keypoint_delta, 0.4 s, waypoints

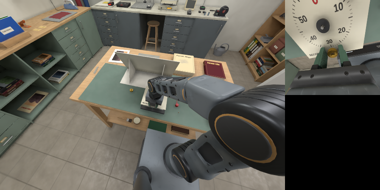R 70 532 294, 1 100 0, 95 -1 -33, 34. Camera 630, 0 83 56, 100 0 0

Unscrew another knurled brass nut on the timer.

R500500500533500533466500467
